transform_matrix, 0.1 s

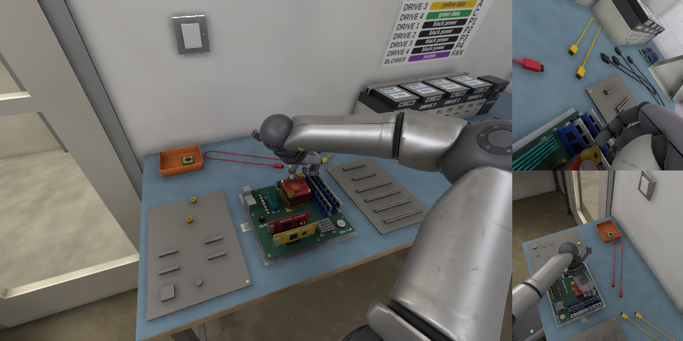R 439 -364 59, 0 0 -100, 0 -100 0, 11, tips 15 23 90, 14 56 92, 5 37 62, -8 34 55. Base. Head -30 42. Camera 123 -44 475, 64 -37 -67, -50 -87 0
matrix: 1.000 0.000 -0.004 0.439 0.000 -1.000 0.004 -0.364 -0.004 -0.004 -1.000 0.059; gripper: 0.011; thumb: 0.015 0.023 0.090; index: 0.014 0.056 0.092; middle: 0.005 0.037 0.062; ring: -0.008 0.034 0.055
base: 0.000 0.000 0.000
head: -0.525 0.732

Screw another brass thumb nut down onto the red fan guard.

matrix: 0.824 0.566 -0.006 0.440 0.566 -0.824 0.001 -0.364 -0.004 -0.005 -1.000 0.058; index: 0.015 0.056 0.092
head: -0.527 0.732
